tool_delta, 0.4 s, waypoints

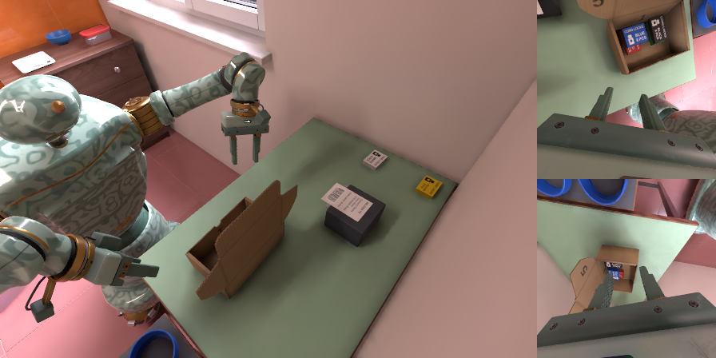R -275 501 223, 37 89 27, -88 24 41, 45. L -91 505 518, -10 94 -33, -93 -20 -29, 46. Base. Camera 686, -4 75 66, 100 6 0

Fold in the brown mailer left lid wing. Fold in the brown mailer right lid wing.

R520419510507478553500 L574418494495497544500 B500500500
